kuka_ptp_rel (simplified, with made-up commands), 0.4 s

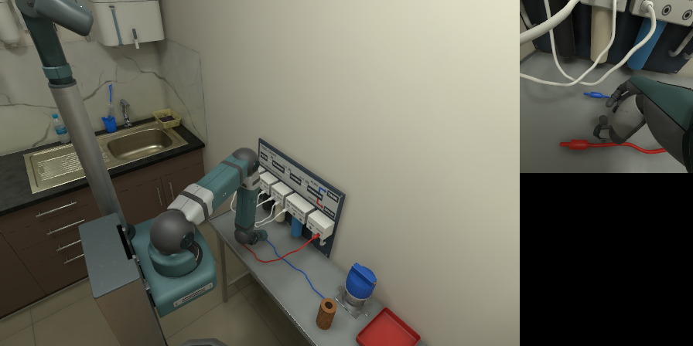R joints -25 78 110 -48 48, 472 228 834, 0 49 -87, 97 -21 -12, 11, tips 17 28 107, 17 66 108, 6 43 74. Torso joints 859. Base. Camera -49 -564 1933, 45 67 -59, 84 -55 3

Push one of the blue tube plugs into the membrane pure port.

PTP_REL {A1 0.63, A2 5.65, A3 -10.25, A4 -3.95, A5 -1.65}
GRIP(11.3)
